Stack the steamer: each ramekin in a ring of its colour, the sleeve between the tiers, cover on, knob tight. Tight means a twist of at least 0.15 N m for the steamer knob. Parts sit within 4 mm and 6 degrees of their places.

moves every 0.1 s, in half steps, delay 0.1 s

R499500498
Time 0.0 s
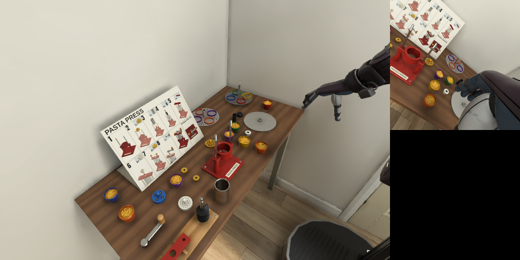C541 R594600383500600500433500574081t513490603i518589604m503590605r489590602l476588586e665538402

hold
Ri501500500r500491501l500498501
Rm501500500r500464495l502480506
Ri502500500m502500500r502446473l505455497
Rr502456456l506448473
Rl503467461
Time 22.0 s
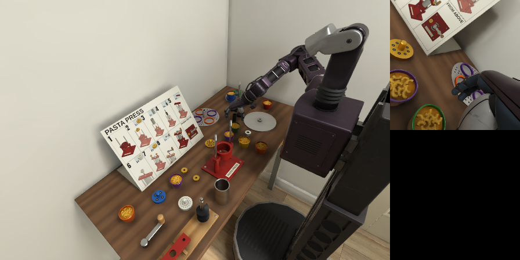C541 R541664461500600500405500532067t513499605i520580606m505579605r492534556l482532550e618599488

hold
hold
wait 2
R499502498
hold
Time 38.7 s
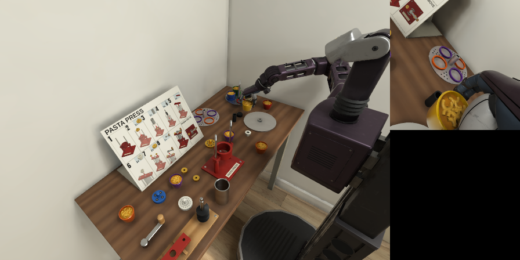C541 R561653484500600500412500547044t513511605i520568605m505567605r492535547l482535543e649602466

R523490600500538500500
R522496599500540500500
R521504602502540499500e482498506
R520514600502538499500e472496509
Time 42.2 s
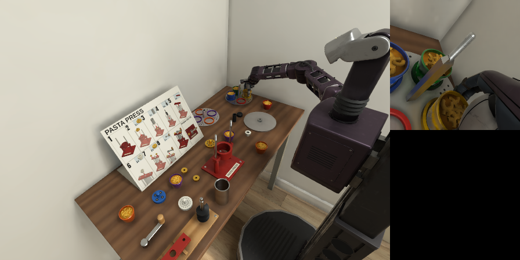C541 R574674541500600500497500600044t513511605i520568605m505567605r491536547l482535543e621610472

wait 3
R500498497
Rt500514498i499493499m500493499
Rt500505500i500498500m500498500
Rt500499500i500501500m500501500
Rt500497500i500503500m500503500
Rt500495500i500505500m500505500
Rt500492500i500508500m500508500r500500503l500499503
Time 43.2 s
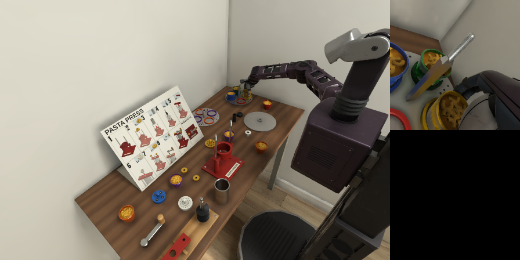C541 R574674541500600500497500600051t512508605i520571605m505571606r491536547l482535543e621610472

Rt500494500i500505500m500506500r500499503
Rt500497500r500498506l501498505
Rr500500503l500500503
Rr500500503l500500503
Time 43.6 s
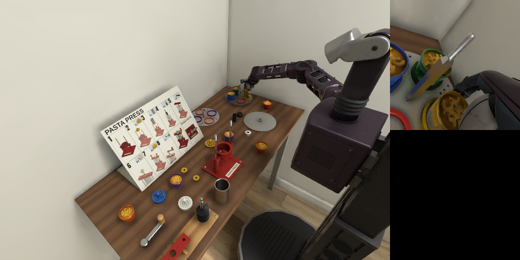C541 R574674541500600500497500600062t512502605i520576605m505576606r491534552l482533547e621610472

hold
Rr500500502
Rl501500501
R500496497t500497500i500503500m500503500
R500480497
R500462497r500499501l500499501
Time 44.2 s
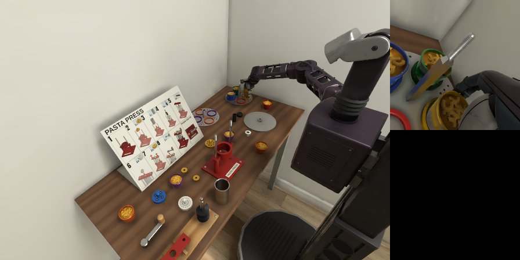C541 R574673541500600500497500600064t512501605i520578605m505578606r491535554l482533549e622609472

R506462488499498498500
R511472474499496496500
R523480450500494490500
R535486426501490484500
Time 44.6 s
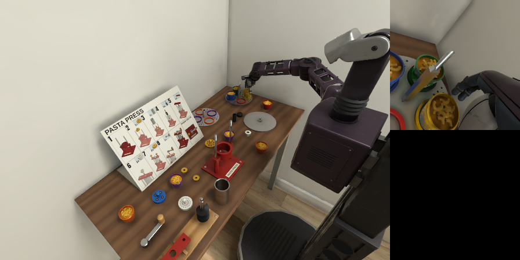C541 R576666537503600500495500600067t512499605i520579605m505579606r491534555l482532550e629605471

R545488414503488480500
R553490410502486479500e572488483
R561492414500486477500e572488479
R563496425500488480500
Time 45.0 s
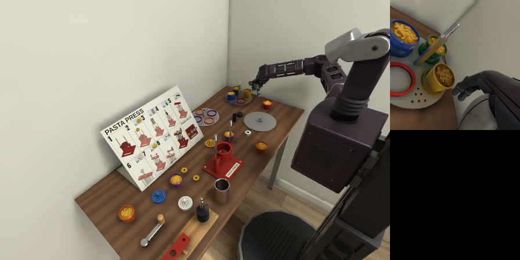C541 R588664517519598504484499599067t512499605i520579605m505579606r491534555l482532550e645603468

R551502442500492487500
R536506458500496493500
R518506477
hold
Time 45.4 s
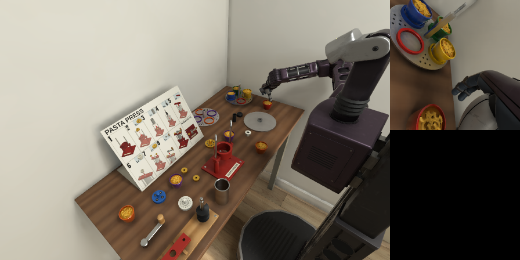C541 R597665509525597505480500598067t512499605i520579605m505579606r491534555l482532550e654604464

hold
hold
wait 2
R500500500
hold
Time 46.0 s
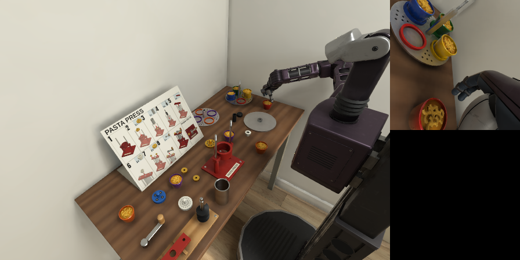C541 R597665508525597505480500598067t512499605i520579605m505579606r491534555l482532550e654604464

hold
hold
R499522498
R497544500t500505500i500495500m500494500
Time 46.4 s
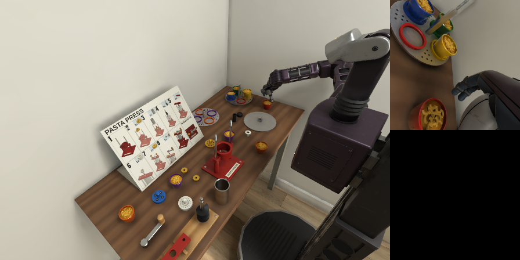C541 R597667509525597505480500598067t512499605i520579605m505579606r491534555l482532550e654605464

R498552501t500511500i500488500m500488500
R499546498t500511500m500488500
R500528497t500510500i500489500m500488500
Rt500499500i499500500m500499500
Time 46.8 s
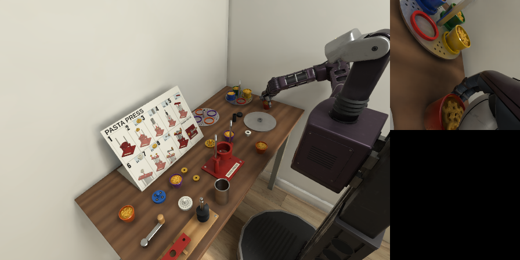C541 R597676509525597505480500598047t512508605i520568606m505568606r491534555l482532550e651607466

Rt501506500i499499500m500498499r500500499l501500499
Rt501513499i499496499m500496498r500500497l501500498
Rt501518498i499492499m500492498
Rl501500498
R499496498t501518497i499489499m500489498r500500498l501500498
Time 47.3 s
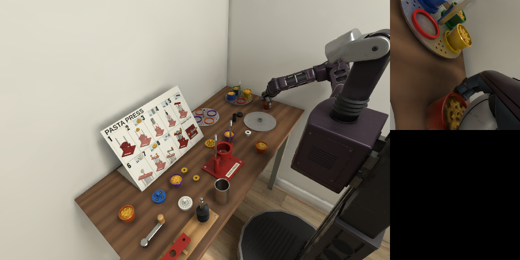C541 R597676509525597505480500598045t512510605i520568605m505568605r491534553l482532548e651607466

R494484499500496500500r500500498
R490470503500490500500t501518497r500500498l500500498
R482472509500480500500t501519497r500500498l500500498
R472480513501472502500
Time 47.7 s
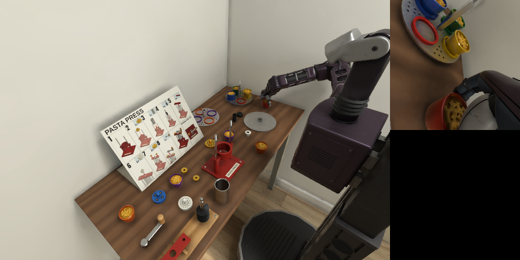C541 R594672511524597507469501595045t512509604i520567605m506567605r492534550l482533545e652606465

R464486512501466502500i500491499r500501498l500501498e496490501
R462488509502464499500e492490503
R460488510502464499500e486492505
R459490508500464500500r500501498l500501499
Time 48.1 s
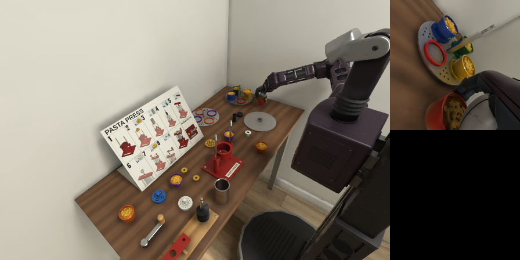C541 R587670513522597513448500585045t512509604i521567605m506567605r492534549l482533544e650604466

R460490507501462502500
R459488508501462502500
R460490510500464500500
R461492512500464500500
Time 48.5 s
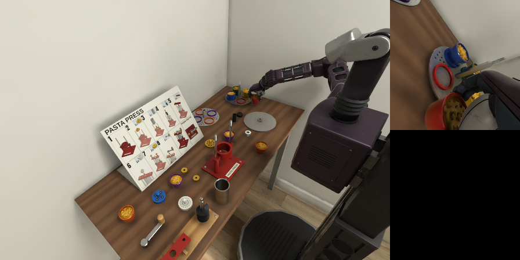C541 R577668516517597519424500565045t512509604i521567605m506567605r492535547l482534543e646603467

R461496512501462502500
R465498514501462502500
R468500514500464500500
R468500517500464500500
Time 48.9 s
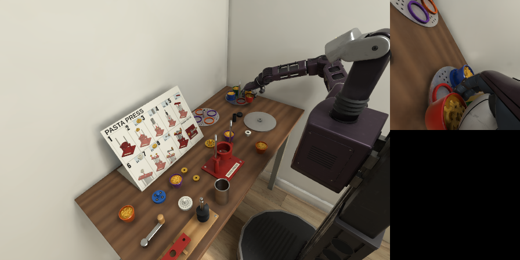C541 R570668519511597523410500544045t512509604i521567605m506567605r492535547l482534543e641603469

R468502517500462500500
R470502517501462502500
R475504516503462500500
R481504514502464499500
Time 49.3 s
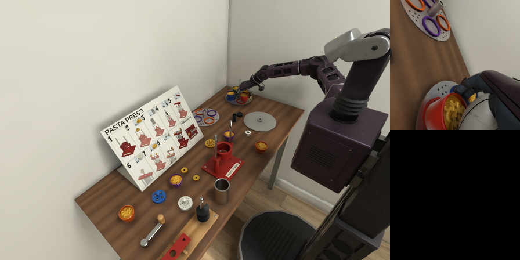C541 R563669524504597525402500518045t512509604i521567605m506567605r492535547l482534543e634607471

R488504511500464500500
R496504508500466500500
R501504504503472500500
R502502499503480500500
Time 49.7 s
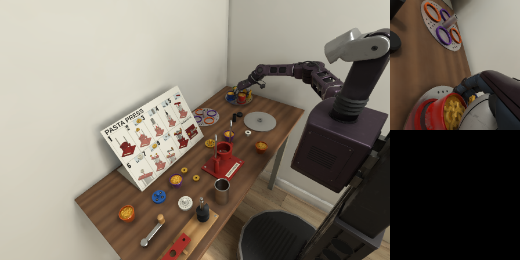C541 R561671526497597526400499491045t512509604i521567605m506567605r492535547l482534543e628612471

R502500499500490500500
R500498497
hold
hold
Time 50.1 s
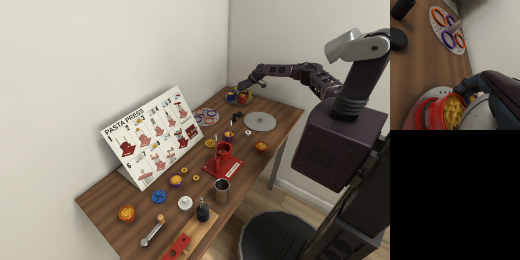C541 R561671526497597525401499489045t512509604i521567605m506567605r492535547l482534543e627613471

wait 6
R499500496
R499504496
R500508497
R499508498
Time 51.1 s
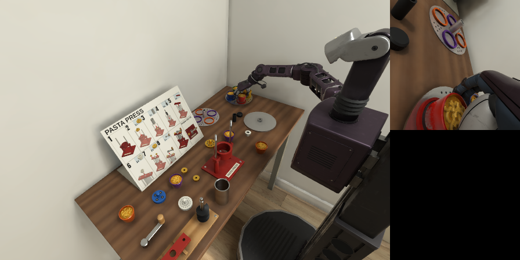C541 R561672526497597525401499489045t512509604i521567605m506567605r492535547l482534543e627614471

R499508498
R500508497
R502506496
R500498497
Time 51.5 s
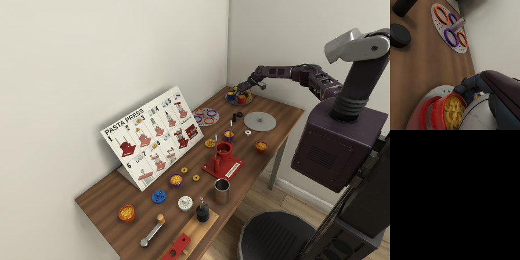C541 R561674526496597525401499489045t512509604i521567605m506567605r492535547l482534543e627615471

hold
hold
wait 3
Rt502518498m499491498r500501500l500501500
Rt501509499i499496499m500496499
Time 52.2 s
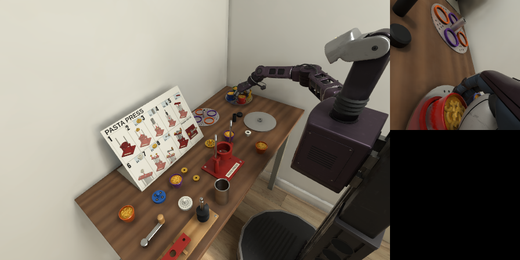C541 R561673526497597525401499489045t512509604i521567605m506567605r492535547l482534543e627615471

Rt500499500i500501500m501500500r500499500l500499500
Rt500498500i500502500m500502500r500499500l500499500
Rt500496500i500504500m500504500
Rt500493500i500509500m500509500r500500502l500500501
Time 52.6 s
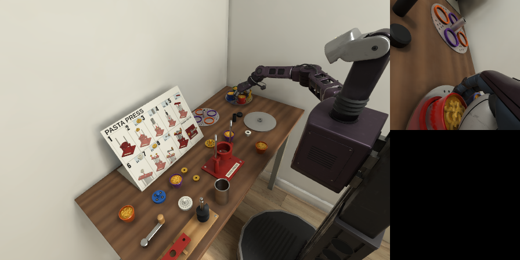C541 R561673526497597525401499489050t512507604i521569605m506569605r492535547l481534543e627615471

Ri500507500r500499503l501499502
Rt500497500m500505500r500499506l501499505
Ri499501500m499501500
Rl500500503
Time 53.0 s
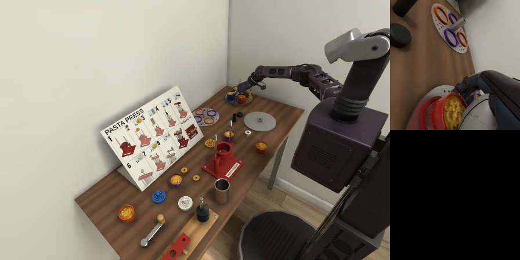C541 R561674526497597525401499489062t512502604i520576605m506577605r492534553l482533547e627615471

Rt501501500r500500502l500500502
Rr500500502
hold
Rt500499500i500501500m500501500l500500501
R500484497t500497500i500503500m500503500
R500464497499498498500
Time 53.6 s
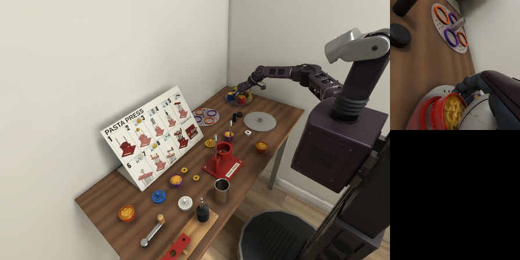C541 R561672526497597525401499489064t513501604i520578605m505577605r492534555l482533550e627614471

R500454493492498499500
R496452491484498499500t500502500i500499500m500499500
R490458477476496498500t500512500i500488500m500488500
R484464459469496496500t500512500
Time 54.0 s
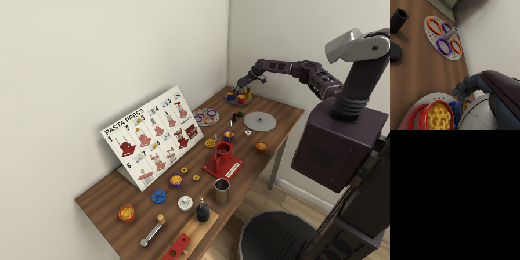C541 R560663524497599514401499487061t513503605i520576606m505576606r492534555l482533550e624611472

R474472442465496494500t500512500i500489500m500488500
R467480430464496495500t500501500i500500499m500499500
R459488418464494495500t500506499i500497499m500497499r500500499l501500499e477494500
R455494411465494494500t500503500i500495500m500496500r499500500l501500500e480496500
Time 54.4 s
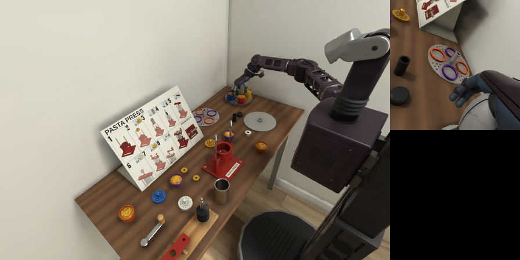C541 R554659508502599487401499483043t513512604i520568605m505567605r492534555l482533550e619609472

R453498410467496492500t500504500i500495501e477502500
R453502415465496494500t500501500i500500501m500499500r500500501l500500501e469510498
R462504433471496494500t500509499i500497500m500496499r500500499l500500499
R475510456479498496500t500501500i500498500m500499500r501500500l500500501
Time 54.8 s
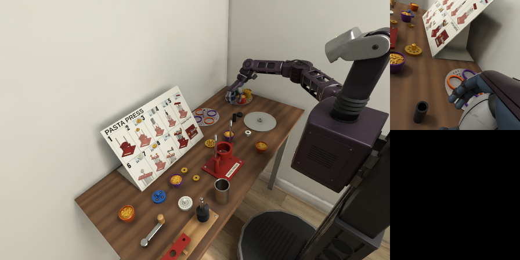C541 R544659490508593464402500480033t513517604i520564606m505563605r491534555l482533550e613610471

R486508478489498498500t500506499i500495499m500496499r500500499l500500499
Rt500497501i500501500m500501501r500500501l500500501
Ri500501500m500501500
hold
Rt500498500
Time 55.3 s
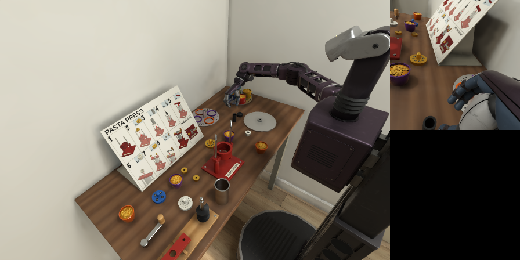C541 R542660488509591459402500479032t513517605i520562605m505562605r492534556l482533550e611612471

R502504489
R506512475
R509528468
R507546470
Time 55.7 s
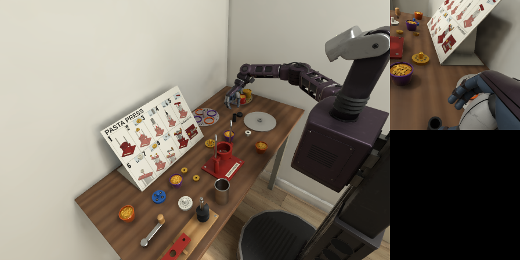C541 R544665483509591459402500479033t513516605i520562605m505562605r492534556l482533550e615613471

R506550478
R502542489500498500500t500502500i500499500m500499500
R499526496t500506500i500495500m500496500
R500510497500502500500
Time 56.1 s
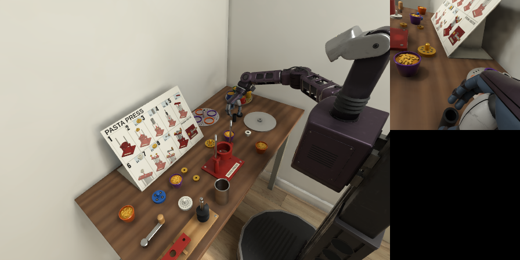C541 R544672481509591459402500478030t513518605i520560605m505561605r492534556l482533550e615618471

Rt500505500i500495500m500496500
Rt500505500i500495500m500496500
Rt500504500i500495500m500496500
R499498498t500504500i500495500m500496500
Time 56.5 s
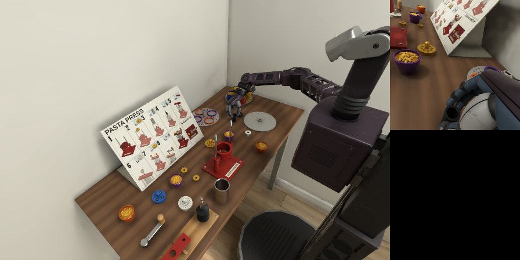C541 R544673481509591459402500480018t513524605i520554606m505556605r492534556l482533550e616618471

Rt500499500m501500500
Rt500505498i500498499m500499499r500500499l500500499
Rt501510497i499497499m500497499r500500498l500500498
Rt501512497i499497499m500496499r500500497l501500498
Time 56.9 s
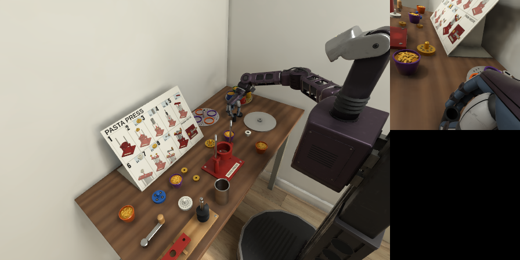C541 R544673481509591459402500480016t513525604i520553605m505555605r492534555l482533550e616618471

Rt501508498l501500498
R500486497500504500500i499495498r500500498l501501498
R499470498500510500500r500500498
R499458498500520500500r500500498l500500498e526470505
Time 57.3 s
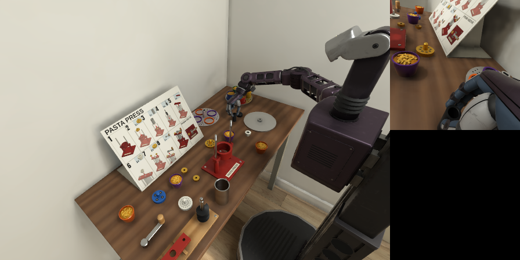C541 R544670482507591459401500483015t513526604i520552605m506555605r492534552l483534547e618616471

R499454498500530500500
R501456504500536500500i500497499r500500498l500500498
R503462510500538500500
R504468519500538500500
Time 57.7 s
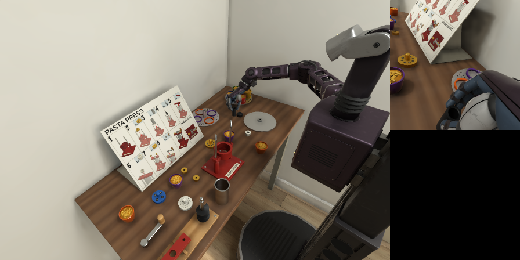C541 R544661483497591458400500509015t513526604i520552605m506555605r492533550l482534545e626609471

R506472525500538500500r500501498l500501498
R508474531501538502500
R511474534501538502500
R512476536500538500500
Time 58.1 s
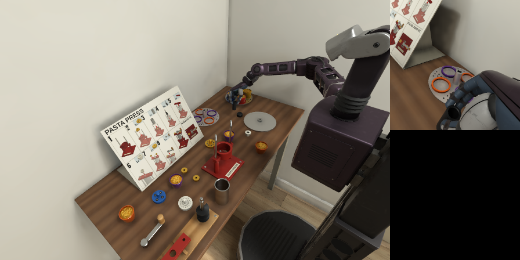C541 R545655490484591461407500537015t513526604i520552605m506555605r492534548l482534543e633605471

R510478537500540500500m499496498r500501499e519476496
R512478539500540500500e515474496
R513478540500538500500e512474496
R514480542500538500500e512482496
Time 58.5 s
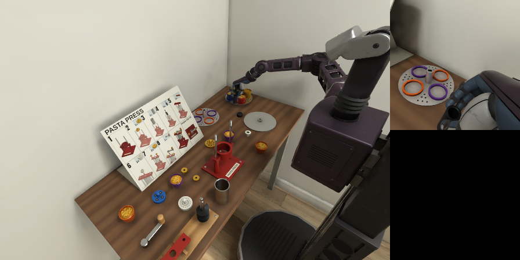C541 R548650501472591468424500565015t513526604i520552605m505555605r492535547l482534543e636600470

R512480543500538500500e509482496
R512480543500538500500
R513478540502540499500
R513478540502540499500
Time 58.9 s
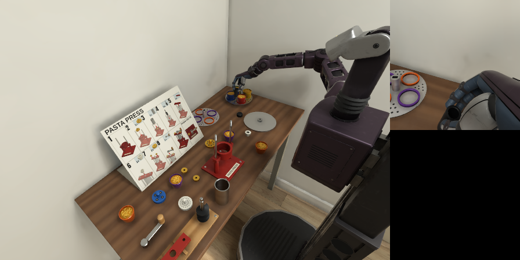C541 R550646510465591476443500582015t513526604i520552605m505555605r492535547l482534543e637596469

R513478540500538500500
R514480542500538500500
R514480539500540500500
R514478539500540500500
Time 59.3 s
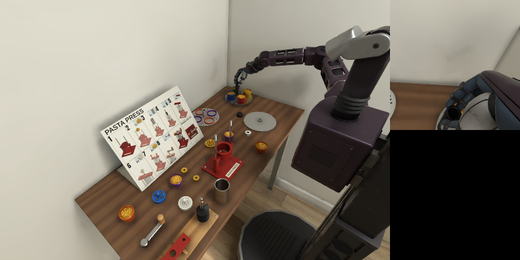C541 R554641521459591489473500596015t513526604i520552605m505555605r492535547l482534543e636593469

R514478539500540500500e484482499
R516480538502538499500
R515480536503538500500
R512482533501538502500
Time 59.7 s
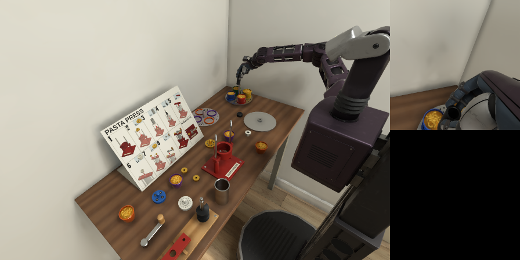C541 R557638530457591501502500600015t513526604i520552605m505555605r492535547l482534543e633590469

R513484530500540500500e474500505
R512488526500540500500e474502505
R508494521500538500500
R506496515502538499500
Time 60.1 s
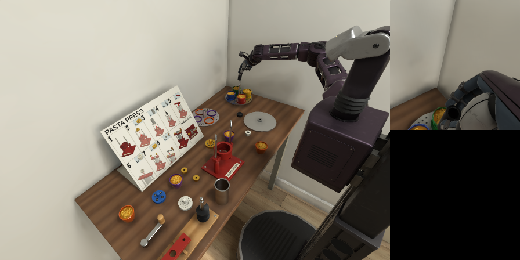C541 R559636536459590512528500596015t513526604i520552605m505555605r492535547l482534543e627589470

R504500509502538499500
R505504506500532500500
R502504503500524500500
R501500502502514499500
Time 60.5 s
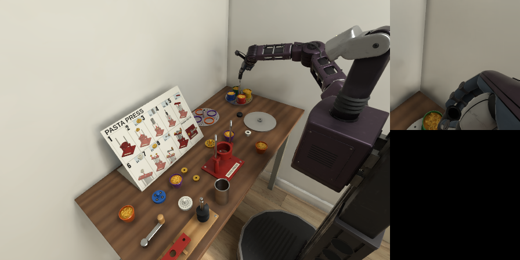C541 R560636539463590522551500586015t513526604i520552605m505555605r492535547l482534543e620589470

Rt499507498m501496498r499501500
hold
hold
R499512496
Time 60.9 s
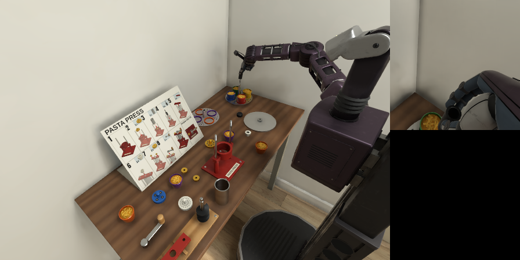C541 R560636539464591523552499585015t512526604i520552605m506555604r491536547l482534543e620589470

R501526494
R502534496
R500536497t502507499
R498540497
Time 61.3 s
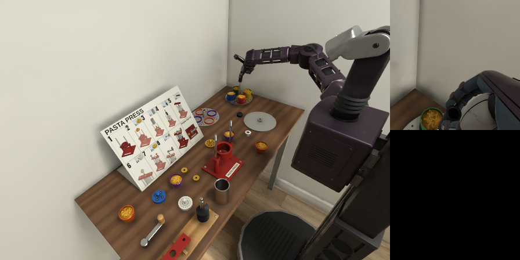C541 R560644539464591523552499585016t512525604i520552605m506555604r491536547l482534543e620593470

R494544499
R494548499
R496550498
R499554498500500500500
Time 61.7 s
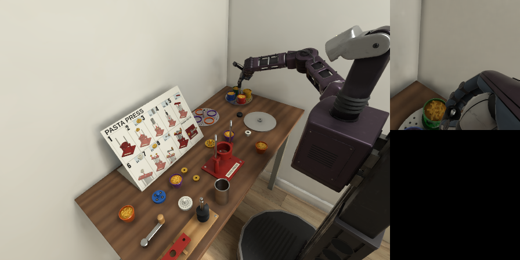C541 R559654539464591523552499586016t513525605i520552605m506555604r491536547l482534543e617598471

R500560497
R500556497
R500544497
R500530497
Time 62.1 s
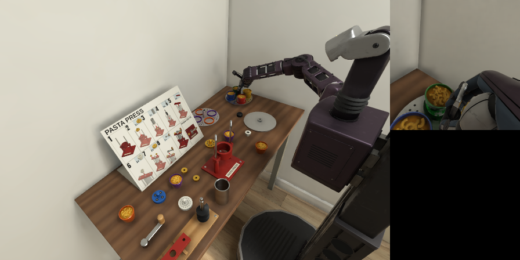C541 R559666539464591522552500586016t513525605i520552605m506555604r491536547l482534543e615604471

R500518497
R499508498
hold
R500498497
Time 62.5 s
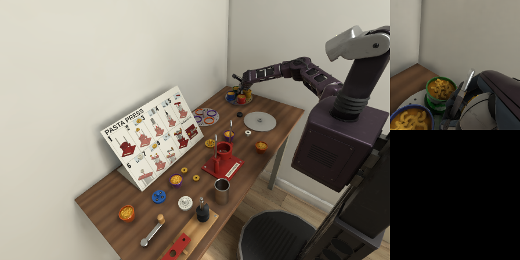C541 R559669539464591522552500586016t513525605i520552605m506555604r491536547l482534543e614606471

hold
Rt500506498m500497499
Rt500502500i500499500m500499500
Rt500499500i500501500m500501500
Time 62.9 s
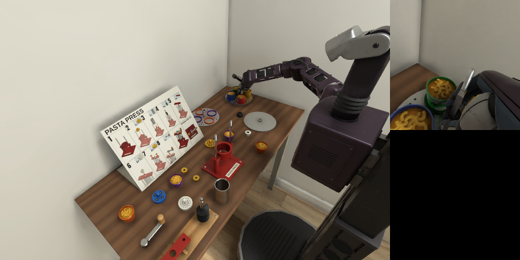C541 R559669539464591522552499586016t513525605i520552605m506555604r491536547l482534543e615606471

Rt500497500i500503500m500503500
Rt500497500i500504500m500504500
Ri500503500m500503500
Rt500497500i500502500m500500501r500500501l500500502
